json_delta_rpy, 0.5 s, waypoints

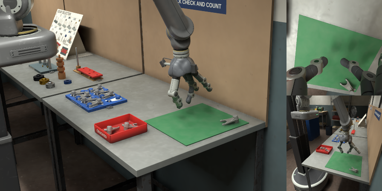R 609 -150 84, 4 0 -100, 96 27 4, 31, tips 0 -29 176, 30 117 163, 0 26 178, -30 124 157. Base. Camera -252 -1370 652, 46 82 -34, 86 -50 -5

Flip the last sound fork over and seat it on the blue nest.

{"arm": {"position": {"x": 87.8, "y": -111.0, "z": -6.1}, "rotation": {"roll": 1.7, "pitch": 0.1, "yaw": 33.2}, "grip": 0.20, "thumb": {"thumb_x": 0.0, "thumb_y": -0.2, "thumb_z": -0.1}, "index": {"index_x": 0.0, "index_y": 7.6, "index_z": -6.5}, "middle": {"middle_x": 0.0, "middle_y": -0.3, "middle_z": -0.2}, "ring": {"ring_x": 0.0, "ring_y": 0.1, "ring_z": -0.1}}}
